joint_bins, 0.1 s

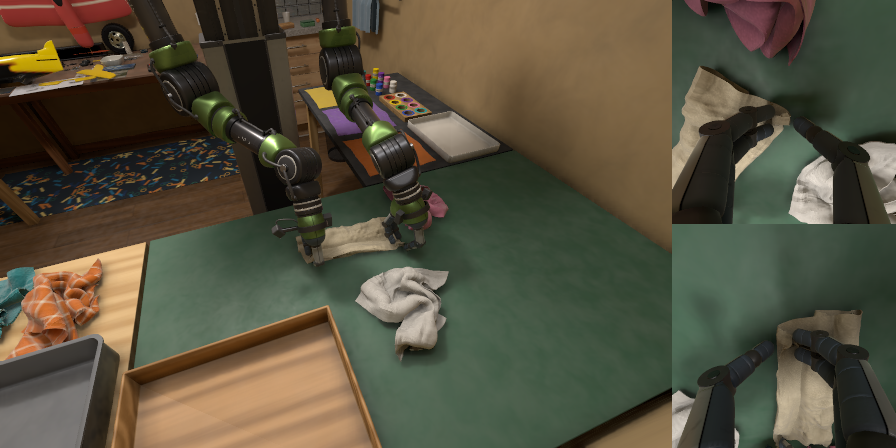R joints -33 11 71 -23 -54 -137, 504 21 23, -9 0 -100, -100 1 9, 21, tips 0 -20 145, 12 18 146, -12 18 146. L joints -1 6 78 -19 -53 -149, 539 241 24, -9 0 -100, 92 39 -8, 20, tips 0 19 145, 12 -18 146, -12 -18 146. Torso joints 737. Base. Camera 985 -63 600, -69 21 -70, 32 95 -4

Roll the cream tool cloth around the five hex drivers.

129 129 126 128 129 128 42 128 128 128 128 128 128 128 128 128 128 129 127 128 128 128 41 128 128 128 128 128 128 128 128 128 128 128 128 128
